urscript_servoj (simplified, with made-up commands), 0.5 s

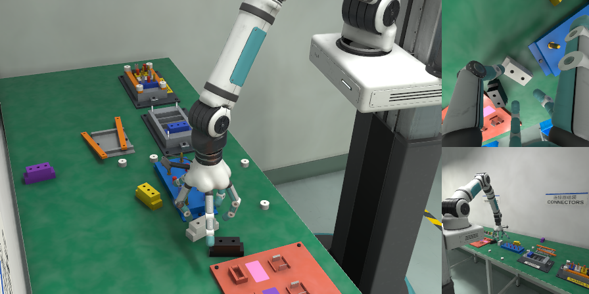R joints -28 50 97 0 32 -159, 542 257 71, 0 -1 -100, -99 -13 1, 71, tips 0 -44 147, 112 -37 130, 26 36 147, -25 35 146, -113 -37 129. Torso joints 783. Base. Camera 797 1233 884, -23 -81 -53, -97 26 3
servoj([-0.4907, 0.8811, 1.6994, -0.0064, 0.5662, -2.7735])
rq_move(140)
set_thumb([0.000, -0.044, 0.147])
set_index([0.112, -0.037, 0.130])
set_middle([0.026, 0.036, 0.147])
set_ring([-0.025, 0.035, 0.146])
set_little([-0.113, -0.037, 0.129])
set_torso([0.783])
set_base([0.000, 0.000, 0.0000])

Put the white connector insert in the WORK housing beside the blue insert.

servoj([-0.4894, 0.8955, 1.6967, -0.0003, 0.5495, -2.7852])
set_middle([0.026, 0.036, 0.146])
set_little([-0.112, -0.036, 0.130])
